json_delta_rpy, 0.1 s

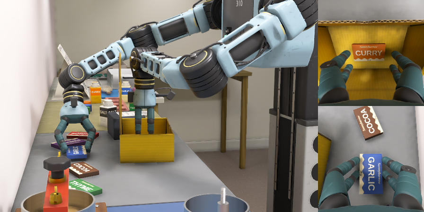R 576 -86 33, 3 50 -87, 100 -8 -1, 46, tips 19 -31 131, 19 31 131, -19 34 131, -19 -35 131. L 372 -85 62, 1 0 -100, 24 97 0, 90, tips 19 53 131, 19 -54 132, -19 -53 132, -19 54 132. Base. Camera 714 1249 385, -28 -95 -17, -96 28 0

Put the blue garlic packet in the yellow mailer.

{"right": {"position": {"x": -0.6, "y": -0.5, "z": 24.8}, "ring": {"ring_x": 0.0, "ring_y": 1.5, "ring_z": 0.2}}, "left": {"position": {"x": 2.1, "y": 19.7, "z": 14.5}, "rotation": {"roll": -0.3, "pitch": -0.8, "yaw": -3.3}, "grip": 0.66, "thumb": {"thumb_x": 0.0, "thumb_y": -3.8, "thumb_z": 0.7}, "index": {"index_x": 0.0, "index_y": 3.4, "index_z": -0.2}, "middle": {"middle_x": 0.0, "middle_y": 3.3, "middle_z": -0.3}, "ring": {"ring_x": 0.0, "ring_y": -4.5, "ring_z": -0.2}}}
